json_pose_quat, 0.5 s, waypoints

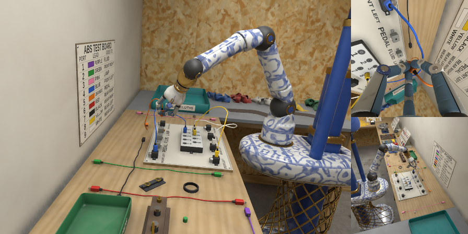R 598 106 183, 42 -38 -82, 65 -51 57, 6, tips 0 -7 144, 12 4 146, -13 5 145. Base. Camera 524 1164 516, 2 -95 -31, -100 -5 8
{"arm": {"position": [0.598, 0.106, 0.183], "rotation": [0.276, 0.861, 0.412, 0.111], "gripper": 0.006, "thumb": [0.000, -0.007, 0.144], "index": [0.012, 0.004, 0.146], "middle": [-0.013, 0.005, 0.145]}, "base": [0.000, 0.000, 0.000]}

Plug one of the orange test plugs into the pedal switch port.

{"arm": {"position": [0.600, 0.106, 0.093], "rotation": [0.290, 0.859, 0.399, 0.139], "gripper": 0.012, "thumb": [0.000, 0.003, 0.138], "index": [-0.019, -0.007, 0.124], "middle": [0.018, -0.005, 0.122]}}
